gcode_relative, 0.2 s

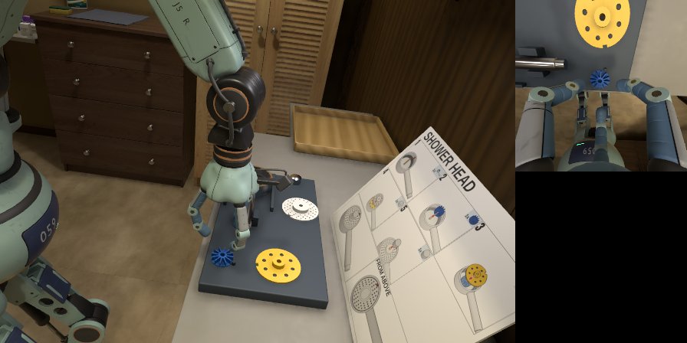R 419 -107 95, 1 0 -100, -60 -80 0, 53, tips 0 -35 147, 30 17 146, -30 17 146. Base. Camera 379 -595 521, 14 84 -52, 99 -10 12

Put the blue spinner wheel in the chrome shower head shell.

G91 G1 X0.6 Y0.0 Z-8.6 A0.0 B0.1 C-0.2 S53.3
